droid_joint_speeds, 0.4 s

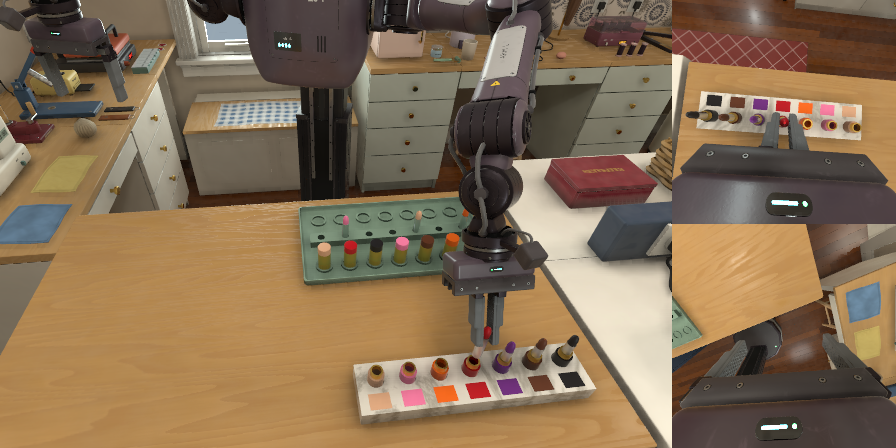R joints -16 140 24 107 -73 45 132, 445 -322 1184, 0 0 -100, 0 -100 0, 110. L joints 104 41 -123 62 -52 2 -48, 711 397 1004, 46 14 -88, 29 -96 0, 12. Torso joints 771. Base. Camera 1072 242 1500, -74 -13 -66, -18 98 1

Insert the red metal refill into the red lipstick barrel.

[0.00, 0.00, 0.00, 0.00, 0.00, 0.00, 0.00, 0.00, -0.08, -0.01, 0.00, -0.02, 0.06, -0.02, 0.00, 1.00, 0.000, 0.000, 0.000, 0.000]
